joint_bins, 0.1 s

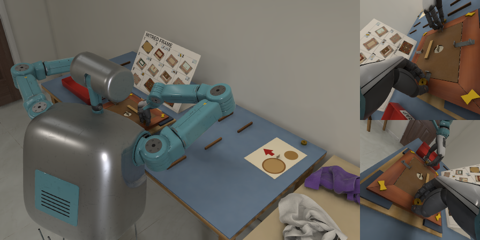R joints 129 28 -106 122 77 -46 44, 469 9 51, 0 -1 -100, 53 85 -1, 18, tips 16 31 124, 24 63 124, 6 64 125. L joints 122 63 -103 101 114 -56 -31, 564 254 51, -1 0 -100, -47 88 0, 18, tips 15 -30 124, 24 -64 125, 7 -63 125. Torso joints 124. Base. Camera -614 -684 973, 73 35 -58, 44 -90 0

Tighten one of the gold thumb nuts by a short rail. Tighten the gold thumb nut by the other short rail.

128 119 130 132 117 102 176 8 128 128 128 128 128 128 128 128 128 121 117 136 108 143 104 86 9 128 128 128 128 128 128 128 128 128 128 128 128 128
